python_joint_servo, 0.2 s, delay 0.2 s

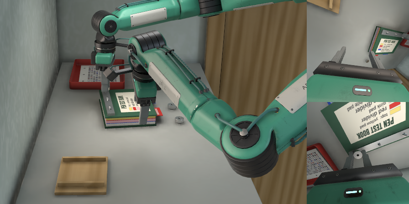R joints 70 31 -78 63 74 -83 -148, 735 -265 66, 1 0 -100, 2 100 0, 27. L joints 51 23 -54 96 62 -88 70, 605 30 122, 9 -37 -93, 22 -90 38, 75. Torso joints 708. Base. Camera 538 1274 668, 2 -92 -39, -100 -4 3
right.servo_j([1.223, 0.538, -1.353, 1.095, 1.289, -1.455, -2.582])
right.gripper.move(0.027)
left.servo_j([0.886, 0.397, -0.940, 1.677, 1.083, -1.528, 1.224])
left.gripper.move(0.075)
torso.move(0.708)
base.move(0.000, 0.000, 0.000)

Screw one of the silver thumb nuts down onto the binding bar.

right.servo_j([1.194, 0.530, -1.292, 1.095, 1.243, -1.484, -1.666])
right.gripper.move(0.023)
left.servo_j([0.888, 0.397, -0.940, 1.677, 1.084, -1.530, 1.225])
